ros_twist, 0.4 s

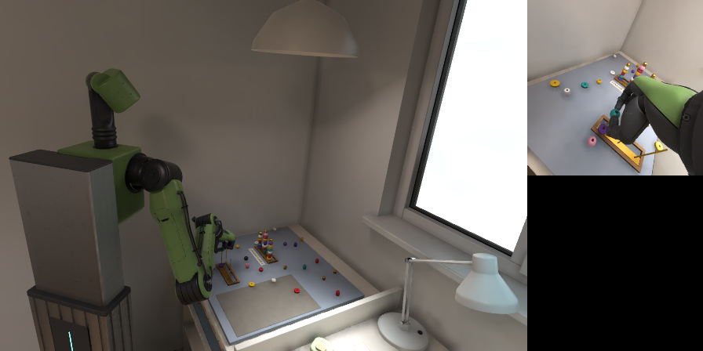R 364 -263 859, 12 12 -99, 84 -54 3, 5, tips 18 32 107, 18 60 108, 6 44 66, -10 42 59. Base. Camera -734 -671 1624, 92 21 -33, 25 -97 7

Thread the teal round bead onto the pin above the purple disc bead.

twist: {linear: {x: 0.000, y: 0.000, z: -0.052}, angular: {x: 0.00, y: 0.00, z: 0.07}}
gripper: {position: 0.001}
thumb: {thumb_x: 0.000, thumb_y: 0.000, thumb_z: 0.000}
index: {index_x: 0.000, index_y: 0.000, index_z: 0.000}
middle: {middle_x: 0.000, middle_y: 0.000, middle_z: 0.000}
ring: {ring_x: 0.000, ring_y: 0.000, ring_z: 0.000}
cmd_vel: {linear: {x: 0.000, y: 0.000}, angular: {z: 0.000}}
